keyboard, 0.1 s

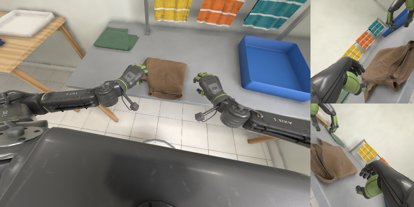R 209 418 323, -2 79 62, -31 -59 74, 31, tips 15 24 124, 21 69 125, 4 70 126, -13 70 122, -28 72 110. L -62 416 371, 21 78 59, -55 59 -58, 31, tips 15 -24 125, 21 -70 125, 4 -70 125, -12 -70 122, -28 -73 109. Base. Head 10 62. Camera 505, 0 88 47, 100 0 0

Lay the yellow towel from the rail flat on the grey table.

R> d9 r7 w10 k1 x1 L> a6 r7 w12 k1
